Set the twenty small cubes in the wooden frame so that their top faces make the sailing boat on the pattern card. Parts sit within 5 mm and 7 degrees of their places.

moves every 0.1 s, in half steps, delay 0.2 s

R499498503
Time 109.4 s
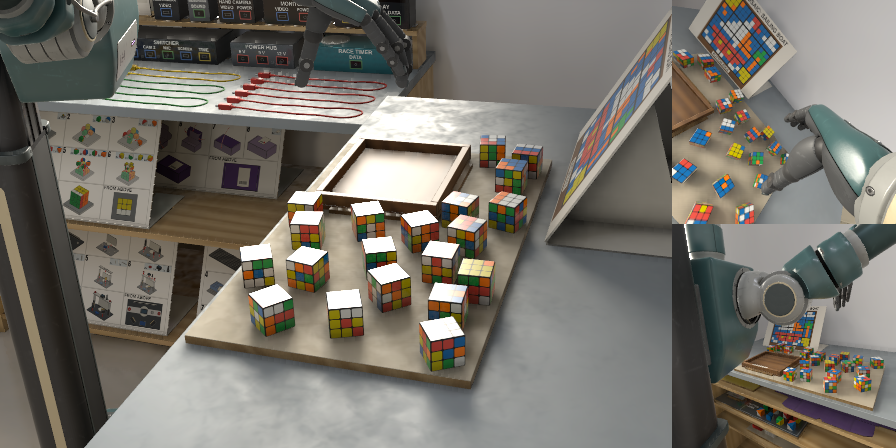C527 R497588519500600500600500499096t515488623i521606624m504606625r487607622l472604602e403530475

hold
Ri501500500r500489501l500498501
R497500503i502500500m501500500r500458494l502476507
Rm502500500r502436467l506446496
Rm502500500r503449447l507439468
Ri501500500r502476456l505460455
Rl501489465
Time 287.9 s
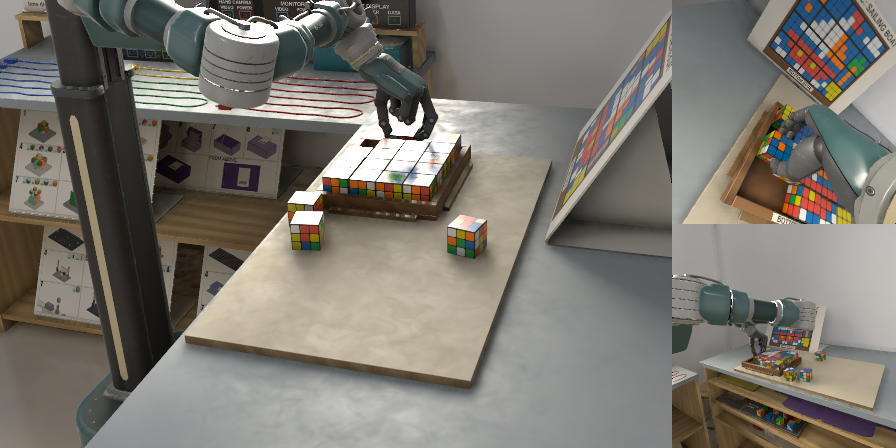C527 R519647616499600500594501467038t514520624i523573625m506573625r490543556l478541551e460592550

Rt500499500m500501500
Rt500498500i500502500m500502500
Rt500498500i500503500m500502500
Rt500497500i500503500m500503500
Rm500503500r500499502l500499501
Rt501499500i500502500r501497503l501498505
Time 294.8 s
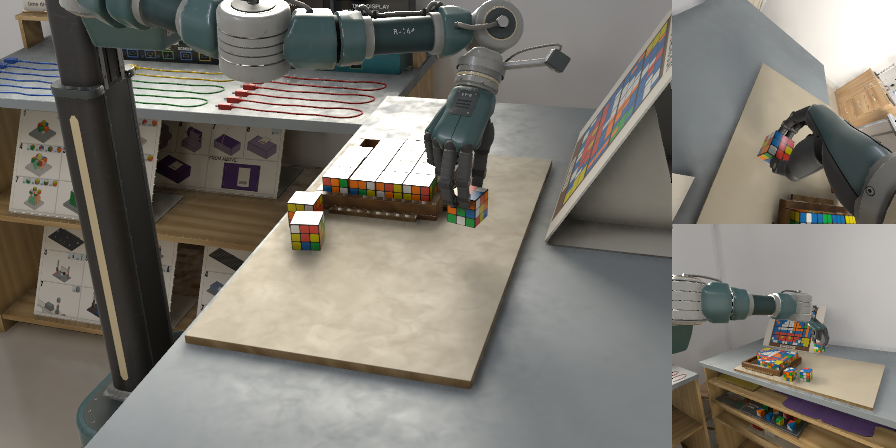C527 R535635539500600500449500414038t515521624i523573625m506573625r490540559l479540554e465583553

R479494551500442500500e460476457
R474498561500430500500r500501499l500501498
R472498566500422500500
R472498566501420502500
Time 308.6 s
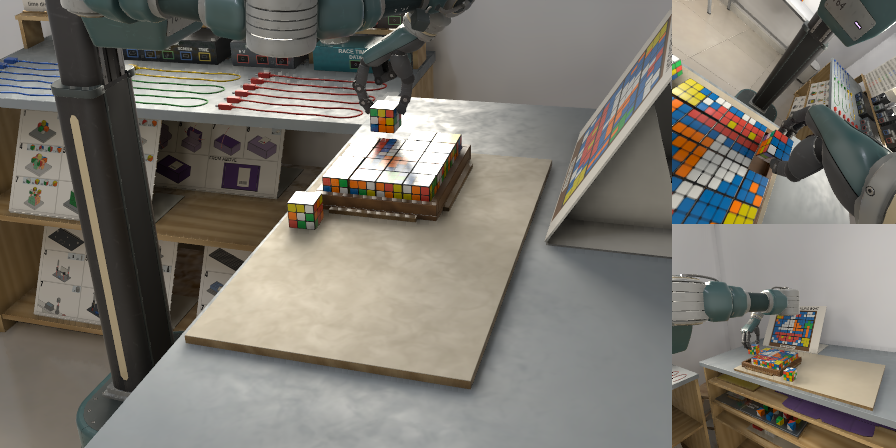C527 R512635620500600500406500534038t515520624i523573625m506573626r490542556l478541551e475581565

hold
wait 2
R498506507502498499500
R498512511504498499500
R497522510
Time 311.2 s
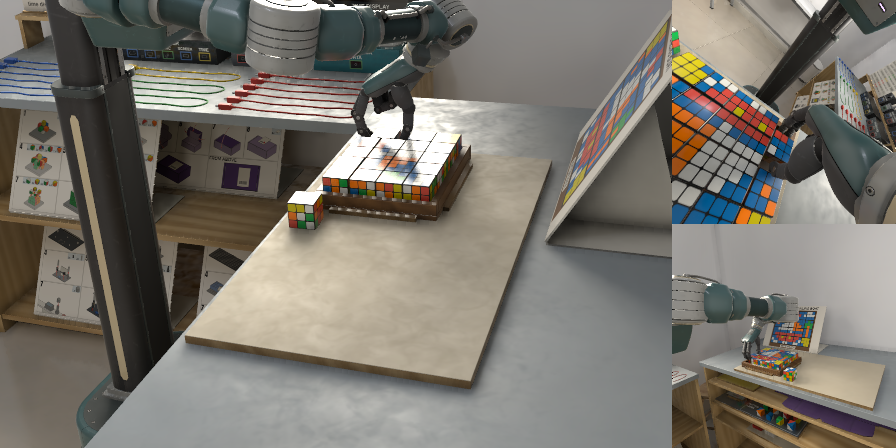C527 R511648620500600502406500533049t515515624i524578625m507579626r490540558l478540554e474588566

R493488505490500469500r500500502
R491486505488500462500m500499500r500500502e486464469
R495488504489500466500r500500502l500500502e489470476
R503492501492500479500r500500502
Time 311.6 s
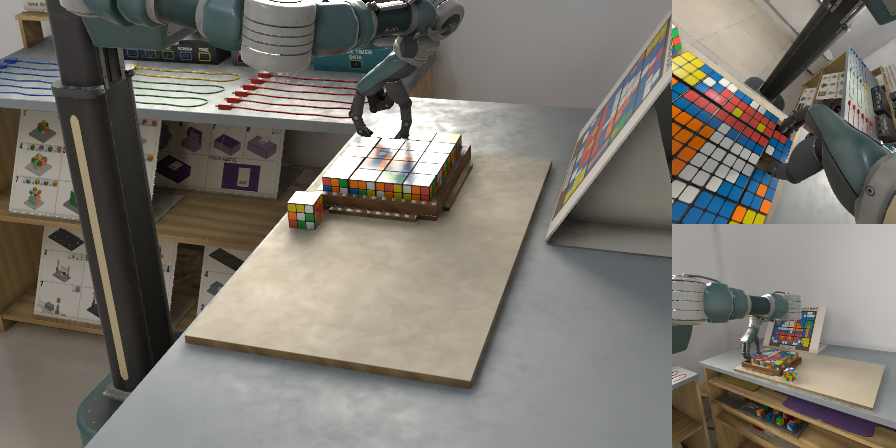C527 R511646620517598496407517532049t515515624i524578625m507579626r490540563l479540556e472584562

R512498498r500500502l500500502
R518500495
R519500495
R516498496l500499501
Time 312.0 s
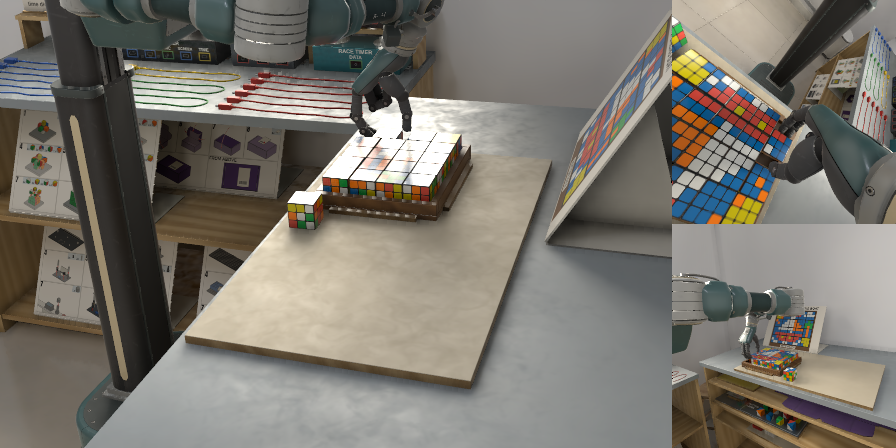C527 R513645620526596493409527532049t515515624i524578625m507578626r490540565l478540558e471581561

R512498498
R508500499
R506500500499500498500l501500501
hold
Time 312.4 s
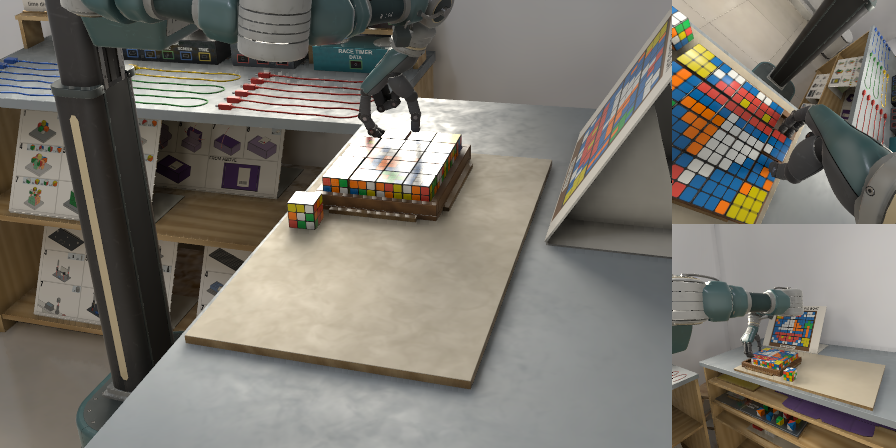C527 R516645619525596493409526532049t515515624i524578625m507578626r490540566l478539559e472582562

hold
Rm500500499
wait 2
R498486501504500516500
R500472500509502529500t500499500i500501500m500501500
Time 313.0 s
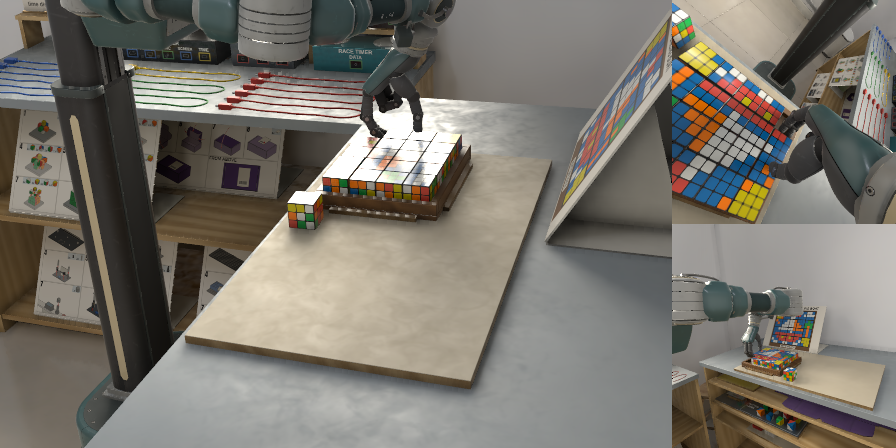C527 R517645618526596493409527532049t515515624i524579625m507578625r490540566l479539560e472582562

R498466494512508538500
R490472485509516535500
R473484463507530523500e479502467
R458492446503546507500e451498427
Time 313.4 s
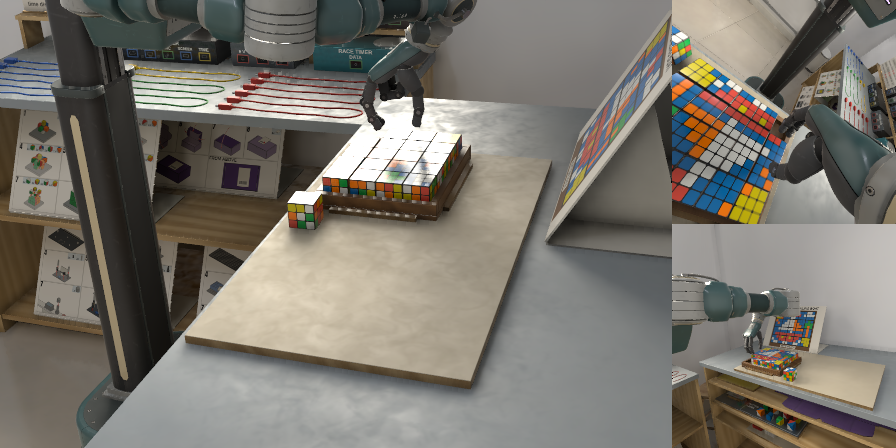C527 R516640618507600498407507536050t515514624i524579625m507579625r490540566l479539560e474582565

R446498426500560500500e418500397
R440498420500566500500e397504392
R438500417500570500500e381500396
R436500417500572500500e372498407
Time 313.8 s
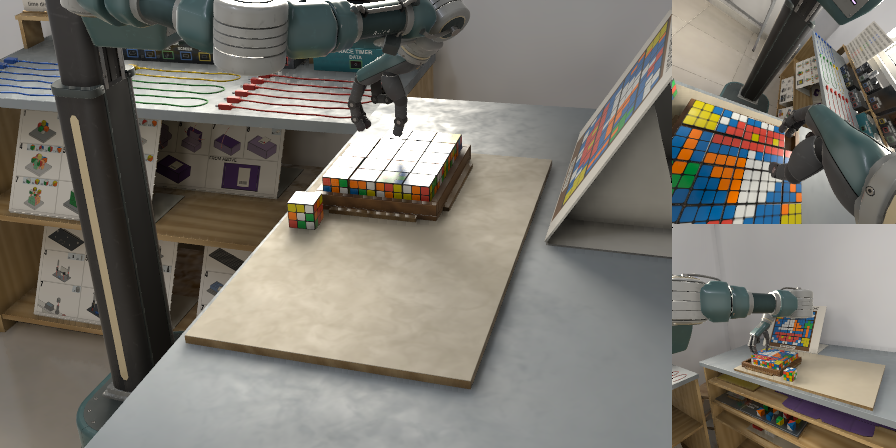C527 R507639606500600500424501565050t515514624i524579625m507579625r490540566l479539560e465583552

R436500417500572500500e364494419
R436500417500570500500e361490433
R438502417500570500500
R439504418500570500500
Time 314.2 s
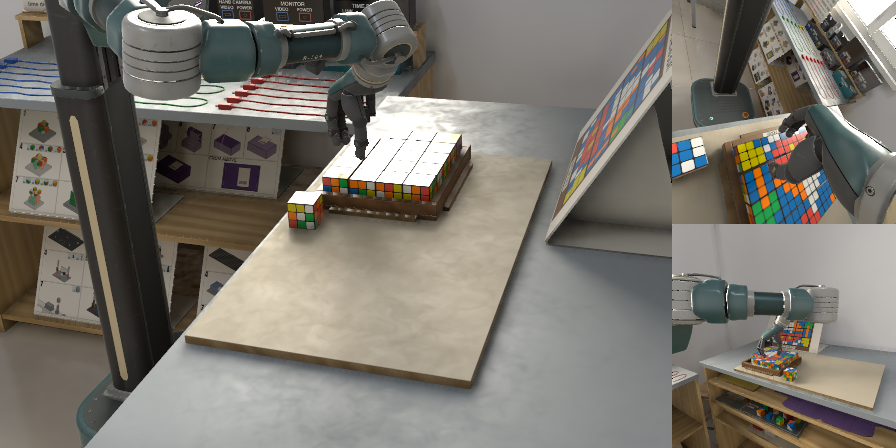C527 R493639586501600500470501595050t515514624i524579625m507579625r490540566l479539560e432581530

R444506425500564500500
R450508436500556500500
R462506450500542500500
R474504465500530500500
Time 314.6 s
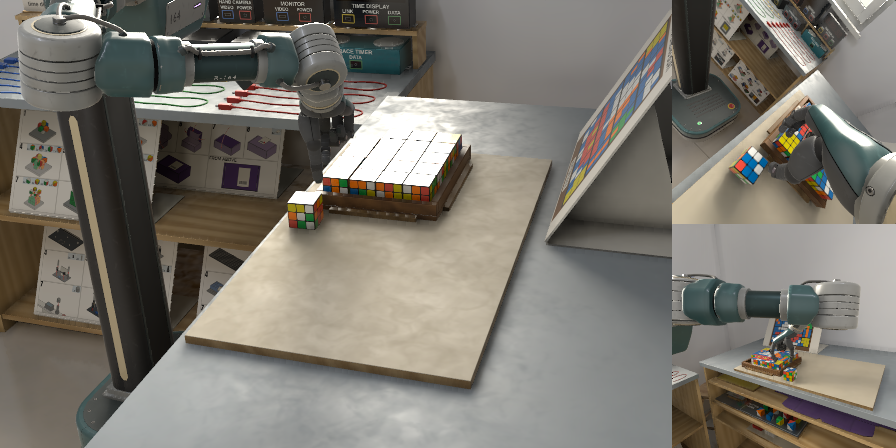C527 R483640572500600500510500600050t515514624i524579625m507579625r490540566l479539560e411580524

R486502480498518501500
R493502492
R496500500500502500500
hold
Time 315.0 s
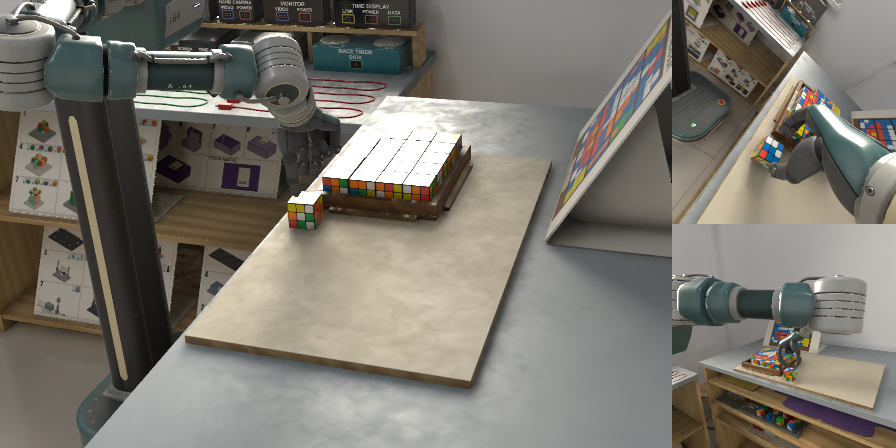C527 R478641565500600500529500596050t515514624i524579625m507579625r490540566l479539560e397579524

hold
hold
R500512504
R498524505
R498532505
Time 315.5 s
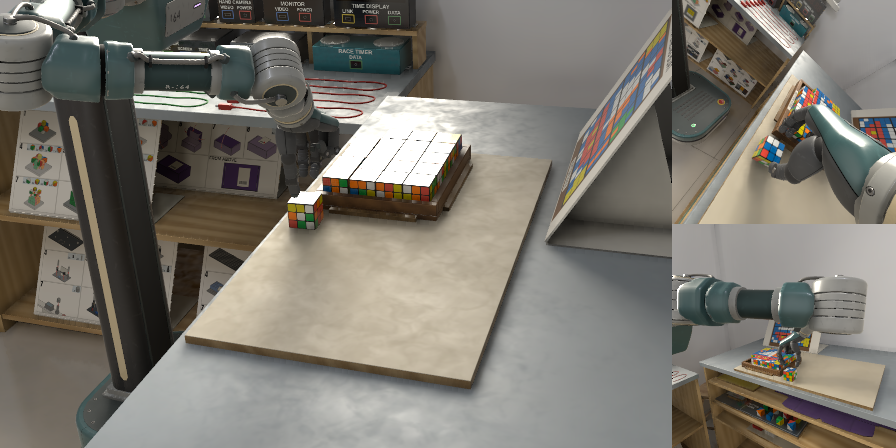C527 R478641565500600500530500596050t515514624i524579625m507579625r490540566l479539560e396579524

R499528503
R499524503
R498516501
R499508503
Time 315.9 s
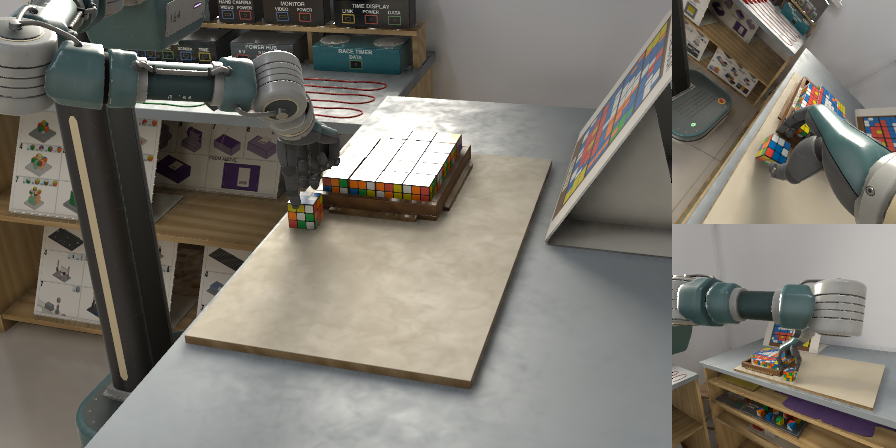C527 R478647566500600500530500596050t515514624i524579625m507579625r490540566l479539560e397581524

R499502503t500503500i500497500m500498500
Rt500505500i500495500m500496500
Rt500505500i500495500m500496500
Rt500505500i500495500m500496500
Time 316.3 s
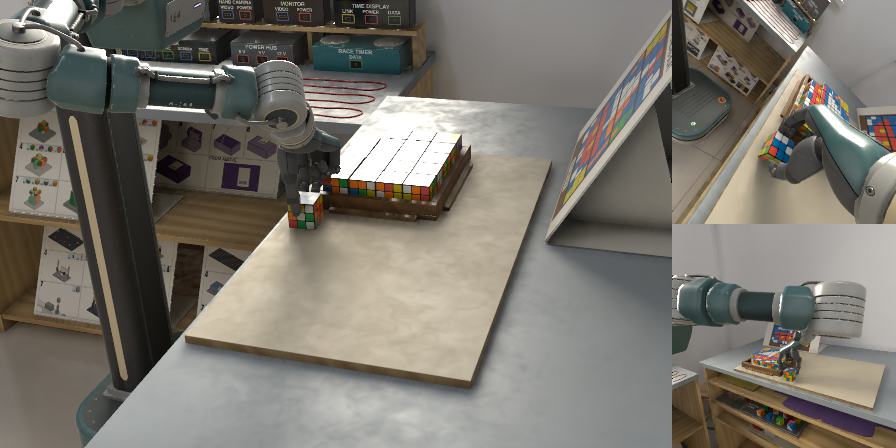C527 R478649566500600500530500596050t515514624i524579625m507579625r490540566l479539560e397581524

Rt500504500i500496500m500496500
Rt501500500i500499500m500501500
Rt501504499i500498500m500499500r500500499l500500499
Rt501509498i499496499m500497499r500500497l500500497
Rt501512498i499495499m499495499
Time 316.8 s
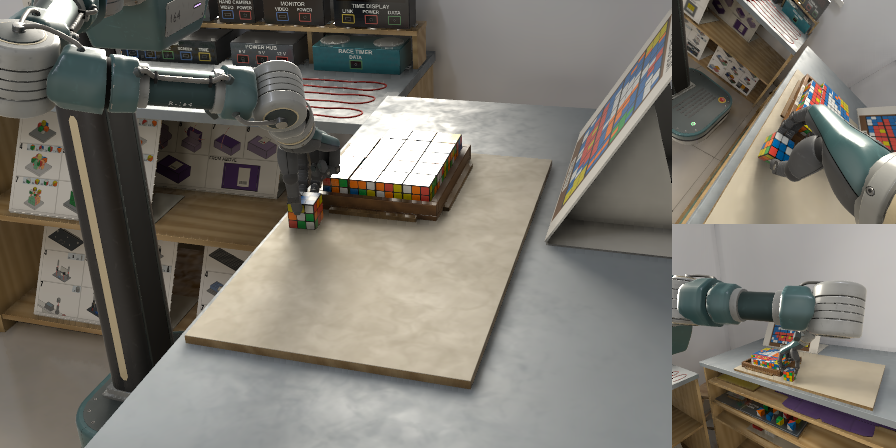C527 R477649566500600500529500596041t515519625i524574626m507575625r490540566l479539560e397581524

Rt500510498i499494499r500500497l501500497
Rt500511498i500493499m500495499r500500497l501501498
Rl501501498
Rm500495499r500500497l500500498
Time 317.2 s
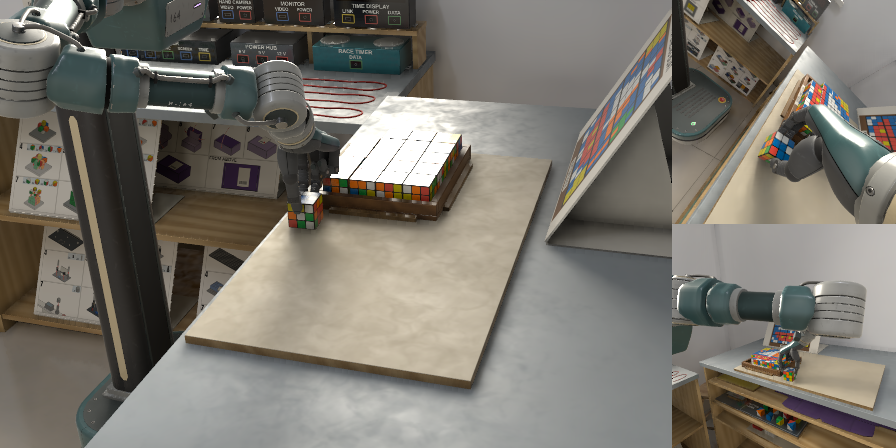C527 R477649566500600500529500596038t515521624i523574625m506574625r490540563l479540556e397581524

Rl500500498
R499490503r500501497l500500498
R499472503
R499450503r500501498l500501498e496482500
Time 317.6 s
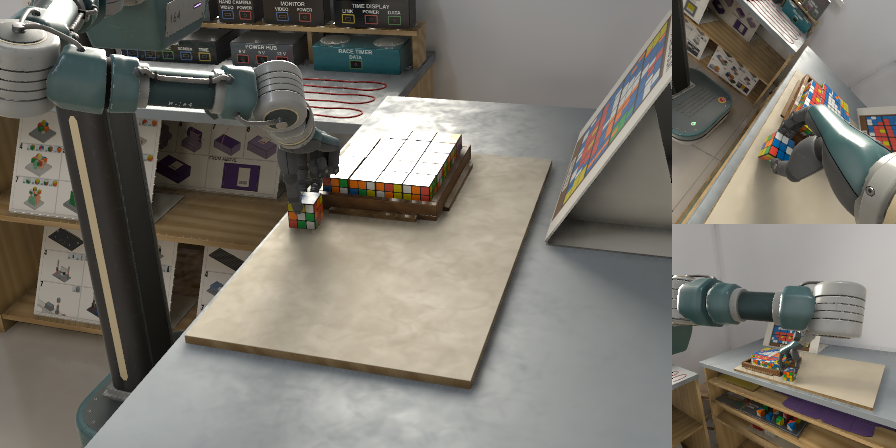C527 R477649566500600500530500596038t514521624i524573625m506574625r490540560l479540554e397581524

R501432502
R503430507500496500500r500501498
R507442519500488500500
R517464539500472500500
